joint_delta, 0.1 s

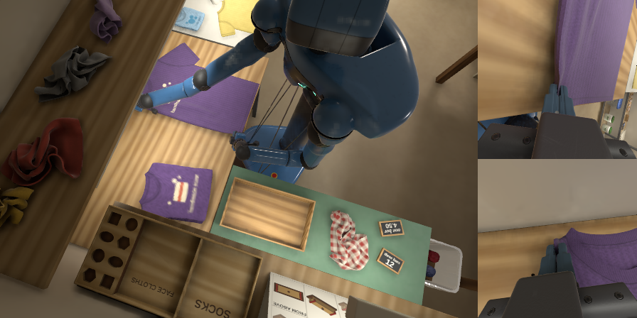R joints 16 45 30 -38 -42 45, 736 -500 29, 45 -55 -70, -68 -72 14, 6. L joints -31 -13 112 42 -83 -3, 288 -79 30, -13 -69 -71, -52 -56 65, 4. Torso joints 672. Base. Camera 493 399 1398, -11 -24 -96, -90 43 0

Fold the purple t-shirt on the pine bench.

R500502500523510496498 L519504493514488488499 B500500500
